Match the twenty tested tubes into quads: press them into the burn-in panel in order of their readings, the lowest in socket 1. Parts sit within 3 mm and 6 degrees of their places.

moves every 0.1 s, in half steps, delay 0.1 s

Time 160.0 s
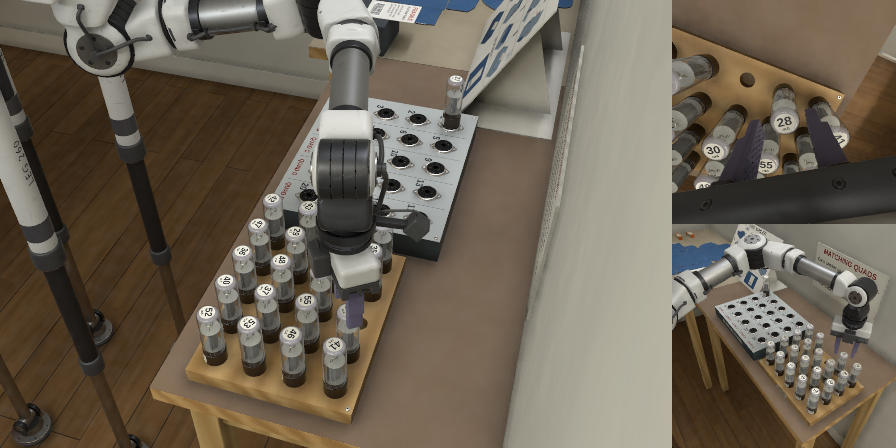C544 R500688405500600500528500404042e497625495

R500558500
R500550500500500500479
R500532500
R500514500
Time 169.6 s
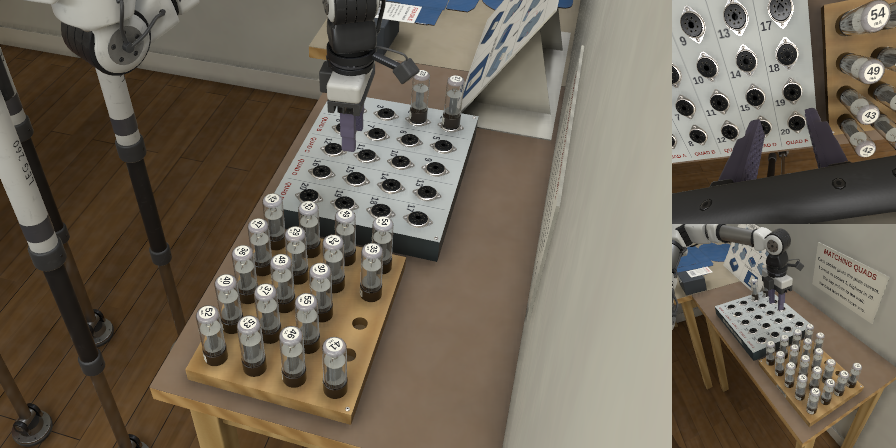C544 R502673475500600501476501403043e477620563

R439516398
R439518398498498500500
R439520398498498500500
R441524405
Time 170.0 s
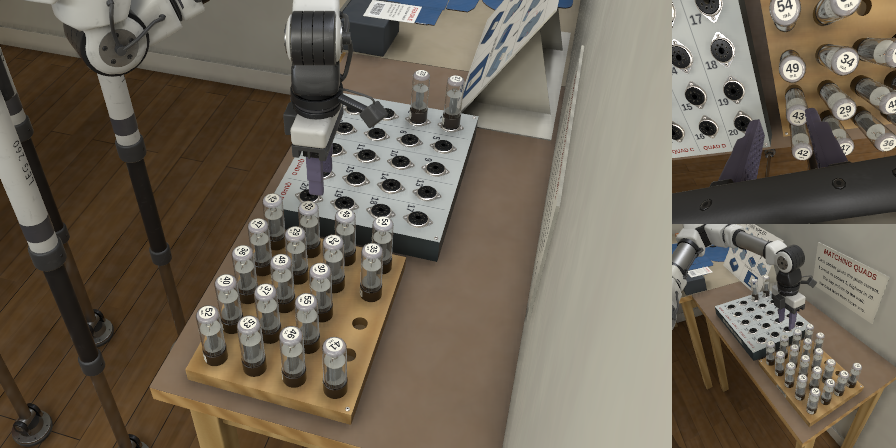C544 R490677454500600500478500402043e487618547

R456528427500498500500
R472530452
R488522478e508502479
R495512491498500502500e501500494
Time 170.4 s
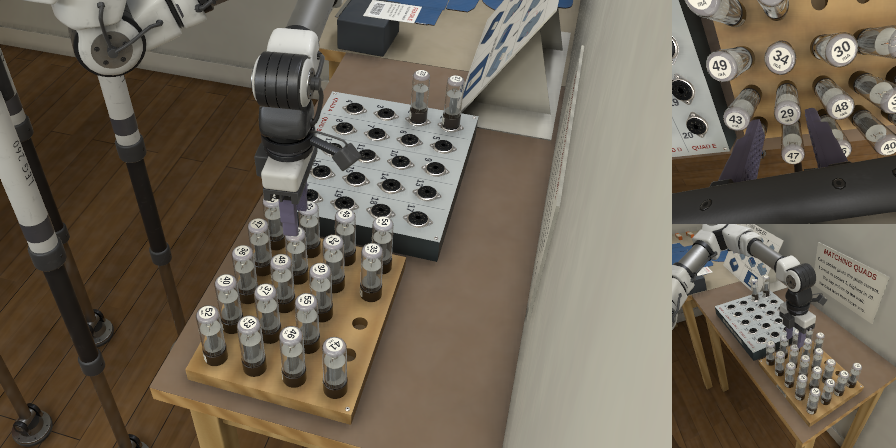C544 R482682441500600501479501402043e493618531

hold
hold
hold
hold
R500518502
